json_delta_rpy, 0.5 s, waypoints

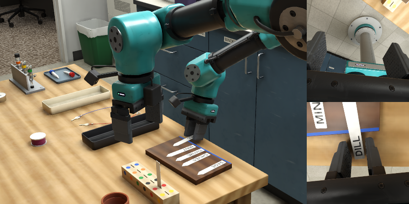R 764 -200 22, 8 34 -94, 97 -23 0, 26. L 632 234 268, 0 0 -100, 0 -100 0, 94. Camera 70 953 709, 54 -74 -39, -82 -57 -5

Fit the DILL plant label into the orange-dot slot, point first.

{"right": {"position": {"x": 0.1, "y": 0.2, "z": 0.1}, "grip": 0.11}, "left": {"position": {"x": 0.1, "y": 0.0, "z": 0.0}}}
